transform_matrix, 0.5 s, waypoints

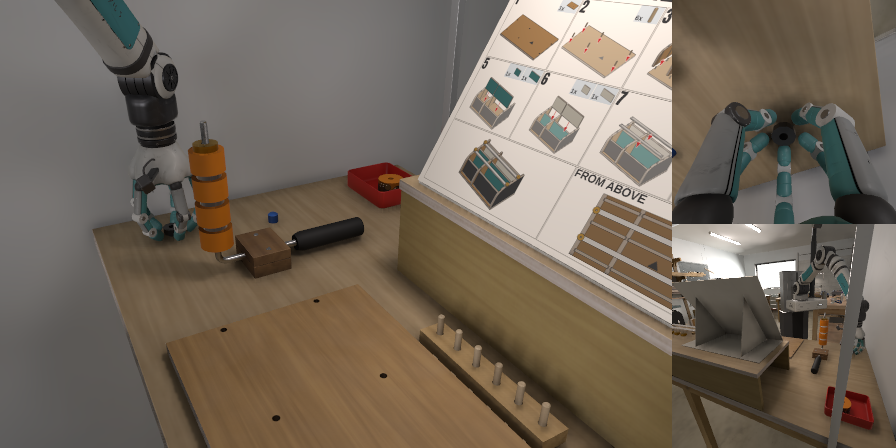R 654 23 16, 0 -1 -100, 56 83 0, 40, tips 0 -28 147, 27 -9 146, 16 22 147, -16 23 147, -27 -9 147. Base. Camera -80 -498 455, 85 27 -45, 30 -96 0
matrix: -0.827 0.562 0.001 0.654 0.562 0.827 -0.006 0.023 -0.004 -0.004 -1.000 0.016; gripper: 0.040; thumb: 0.000 -0.028 0.147; index: 0.027 -0.009 0.146; middle: 0.016 0.022 0.147; ring: -0.016 0.023 0.147; little: -0.027 -0.009 0.147
base: 0.000 0.000 0.000

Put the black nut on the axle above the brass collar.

matrix: -0.827 0.562 0.002 0.653 0.562 0.827 -0.006 0.023 -0.005 -0.003 -1.000 0.016; gripper: 0.022; thumb: 0.000 -0.017 0.147; index: 0.017 -0.006 0.146; middle: 0.012 0.016 0.147; ring: -0.010 0.014 0.147; little: -0.017 -0.005 0.147
